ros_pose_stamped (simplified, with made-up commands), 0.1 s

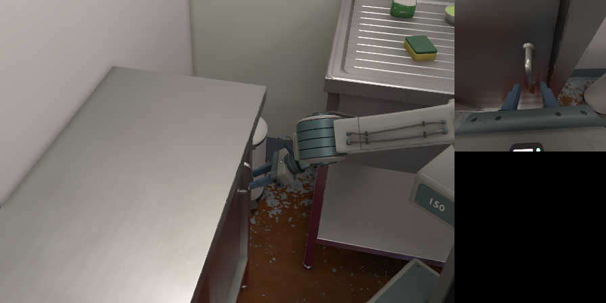R 181 -574 633, 52 -62 -58, -77 -64 -1, 40. Camera 950 192 1679, -49 -57 -66, -75 66 -1
pose: {position: {x: 0.1809, y: -0.5742, z: 0.6326}, orientation: {x: 0.803, y: -0.380, z: 0.417, w: 0.191}}
gripper: {position: 0.0402}

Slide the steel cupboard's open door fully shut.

pose: {position: {x: 0.1632, y: -0.5555, z: 0.6507}, orientation: {x: 0.803, y: -0.381, z: 0.417, w: 0.192}}
